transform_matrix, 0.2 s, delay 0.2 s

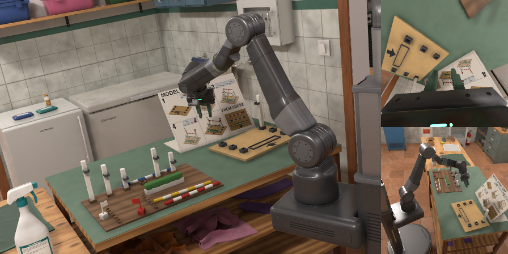R 633 -180 197, 21 -37 -90, 86 51 -1, 31. Base. Camera -603 1297 763, 64 -71 -30, -77 -62 -16
matrix: -0.459 0.862 0.215 0.633 0.776 0.507 -0.375 -0.180 -0.432 -0.005 -0.902 0.197; gripper: 0.031
base: 0.000 0.000 0.000

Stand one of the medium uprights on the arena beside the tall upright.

matrix: -0.635 0.714 0.294 0.650 0.644 0.700 -0.309 -0.077 -0.426 -0.007 -0.905 0.193
